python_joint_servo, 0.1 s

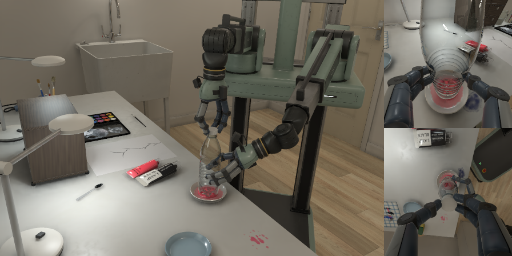R joints 1 97 109 0 -97 -146, 575 -176 224, 0 0 -100, -83 56 0, 21, tips 0 -19 145, 12 18 146, -12 19 146. L joints -17 67 102 69 -51 -6, 573 -171 80, 25 -83 -50, -96 -28 0, 55, tips 0 37 145, 12 -35 146, -12 -35 146. Torso joints 632. Camera 1498 0 623, -89 -23 -39, -26 97 2
right.servo_j([0.012, 1.698, 0.109, 0.001, -1.694, -2.554])
right.gripper.move(0.021)
right.move_thumb(0.000, -0.019, 0.145)
right.move_index(0.012, 0.018, 0.146)
right.move_middle(-0.012, 0.019, 0.146)
left.servo_j([-0.290, 1.178, 0.102, 1.204, -0.891, -0.105])
left.gripper.move(0.055)
left.move_thumb(0.000, 0.037, 0.145)
left.move_index(0.012, -0.035, 0.146)
left.move_middle(-0.012, -0.035, 0.146)
torso.move(0.632)

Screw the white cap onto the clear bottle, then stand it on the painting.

right.servo_j([0.012, 1.698, 0.108, 0.000, -1.693, -2.554])
right.gripper.move(0.006)
right.move_thumb(0.000, 0.007, 0.132)
right.move_index(0.012, -0.002, 0.138)
right.move_middle(-0.012, -0.003, 0.138)
left.servo_j([-0.290, 1.178, 0.102, 1.204, -0.891, -0.106])
left.gripper.move(0.040)
left.move_thumb(0.000, 0.017, 0.141)
left.move_index(0.012, -0.019, 0.143)
left.move_middle(-0.012, -0.019, 0.143)
